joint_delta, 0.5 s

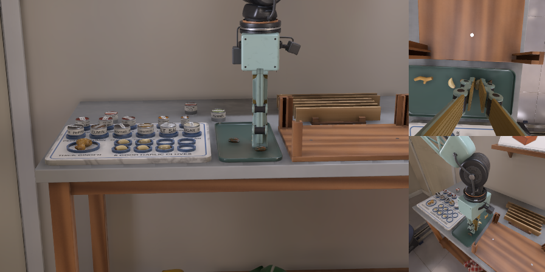R joints 66 62 71 0 46 29, 420 -888 28, 0 -1 -100, -100 10 0, 13. Torso joints 165. Camera -1024 -741 472, 96 -1 -29, -2 -100 -1

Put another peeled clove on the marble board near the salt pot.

R497475520500505498498
